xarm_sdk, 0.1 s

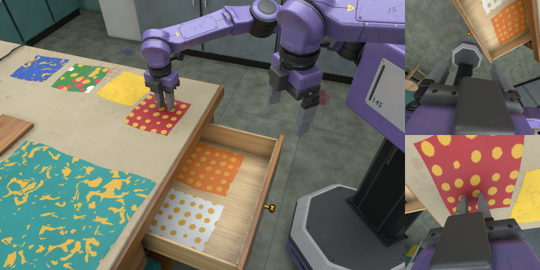R 648 -391 873, 0 0 -100, 67 -74 0, 26. L 478 -12 1072, 0 0 -100, 0 -100 0, 94. Camera 816 383 1510, -24 -66 -71, -92 39 -4
right.set_servo_cartesian([648.3, -390.9, 873.2, 179.8, 0.2, 41.9])
right.set_gripper_position(231)
left.set_servo_cartesian([477.7, -11.6, 1071.8, 179.9, 0.0, 0.0])
left.set_gripper_position(850)

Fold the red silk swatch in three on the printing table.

right.set_servo_cartesian([611.6, -407.3, 872.0, 179.9, 0.2, 41.9])
left.set_servo_cartesian([477.5, -12.3, 1072.0, 180.0, -0.1, 0.0])
